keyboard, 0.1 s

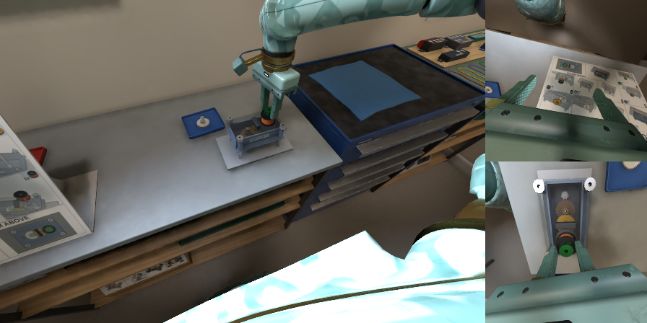R 73 326 398, 0 100 0, -54 0 84, 34. L -422 174 89, 1 100 0, -94 1 -35, 110. Base. Head -21 55. Camera 1280, 0 82 57, 100 0 0

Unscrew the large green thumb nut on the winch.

R> r1 q12 x17
